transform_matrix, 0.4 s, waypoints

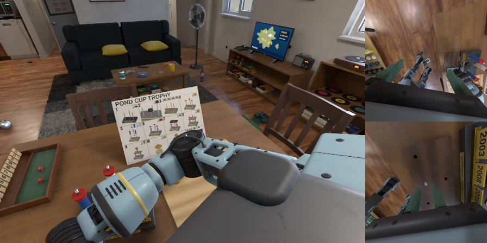R 367 -9 814, 0 0 -100, 83 -55 0, 28. L 298 261 1199, 0 1 -100, 64 -77 -1, 110. Base. Head -46 37. Camera 123 -62 1414, 56 -57 -60, -72 -70 0
right matrix: 0.551 0.835 -0.004 0.367 0.835 -0.551 -0.004 -0.009 -0.006 -0.001 -1.000 0.814; gripper: 0.028
left matrix: 0.768 0.641 0.000 0.298 0.641 -0.767 0.011 0.261 0.007 -0.008 -1.000 1.199; gripper: 0.110
base: 0.000 0.000 0.000
head: -0.800 0.641

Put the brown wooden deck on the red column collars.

right matrix: 0.545 0.839 -0.004 0.367 0.839 -0.545 -0.003 -0.009 -0.004 -0.002 -1.000 0.799
left matrix: 0.767 0.641 0.000 0.298 0.641 -0.767 0.010 0.261 0.007 -0.008 -1.000 1.200
